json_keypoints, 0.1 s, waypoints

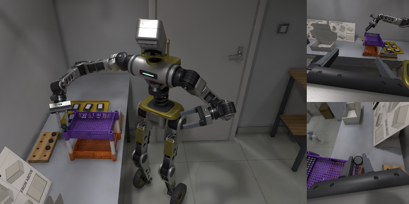R 535 -251 248, 46 54 -70, 77 -64 0, 26. L 275 310 345, 56 -79 -27, -83 -54 -14, 110. Base. Camera 1125 687 1070, -70 -45 -56, -54 84 -1
{"right": {"points": [480.1, -315.8, 332.9, 517.1, -235.7, 248.3, 552.6, -265.6, 248.3]}, "left": {"points": [207.9, 404.4, 376.7, 220.6, 275.0, 335.3, 328.6, 344.9, 354.0]}, "base": [0.0, 0.0, 0.000]}

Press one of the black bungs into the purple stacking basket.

{"right": {"points": [484.6, -310.2, 317.5, 532.1, -238.7, 233.1, 547.4, -251.6, 233.1]}, "left": {"points": [207.8, 404.2, 376.6, 220.5, 274.8, 335.2, 328.5, 344.7, 353.9]}, "base": [0.0, 0.0, 0.001]}
